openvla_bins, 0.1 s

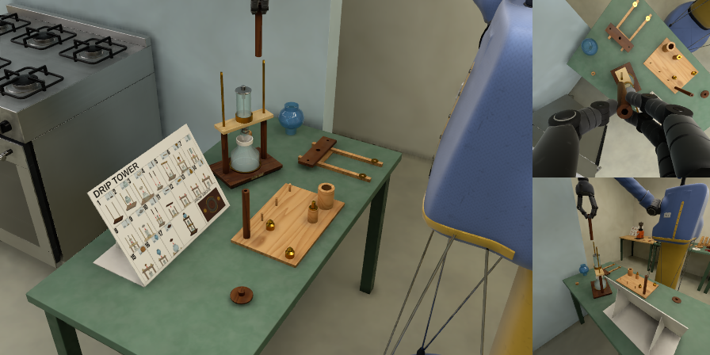R -24 -521 1742, 0 82 57, 13 57 -81, 7, tips 0 -15 175, 15 16 177, -15 14 177. Base. Camera 1136, 0 -82 -57

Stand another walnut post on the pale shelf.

132 129 129 128 128 128 0 128 128 128 128 128 128 128 128 128 128 128 128
